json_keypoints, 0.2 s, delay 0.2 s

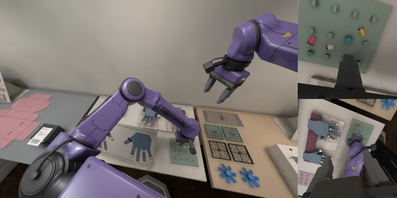R 497 -95 423, 0 0 -100, -71 -71 1, 60. L 418 -61 48, 0 0 -100, -34 94 0, 0. Base. Camera 123 33 706, 63 27 -73, 40 -92 0
{"right": {"points": [498.0, -94.6, 543.1, 525.7, -66.7, 422.8, 469.3, -123.4, 423.3]}, "left": {"points": [418.2, -61.6, 168.0, 414.4, -52.0, 48.1, 421.2, -70.8, 48.0]}, "base": [0.0, 0.0, 0.000]}

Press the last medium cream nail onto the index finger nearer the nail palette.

{"right": {"points": [498.4, -96.2, 542.8, 526.1, -68.1, 422.6, 469.6, -124.8, 423.0]}, "left": {"points": [440.7, -97.1, 161.6, 435.1, -88.3, 41.6, 445.5, -105.4, 41.5]}}
